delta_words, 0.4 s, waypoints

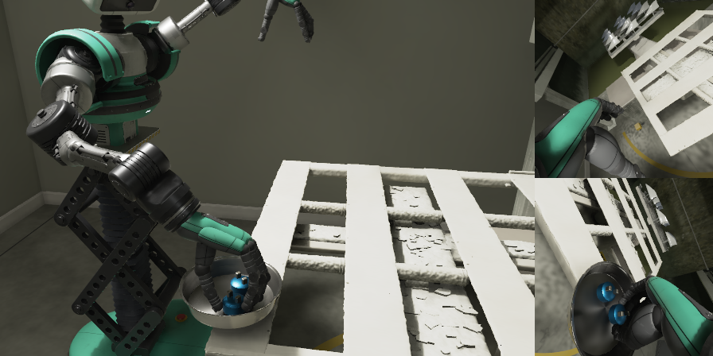R -49 400 528, 10 94 -32, 98 -5 18, 31, tips 14 24 124, 21 72 126, 4 68 126, -12 63 122, -27 65 109. L 44 96 1193, 0 100 0, -99 0 17, 96, tips 15 12 123, 21 -106 124, 4 -106 125, -13 -107 122, -28 -104 102. Camera 431, 0 38 93, 100 0 0

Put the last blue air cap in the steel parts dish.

R left 4 up 62 away 4 open 33t501481500i500518500m500519500r500519500l499524500 L away 1
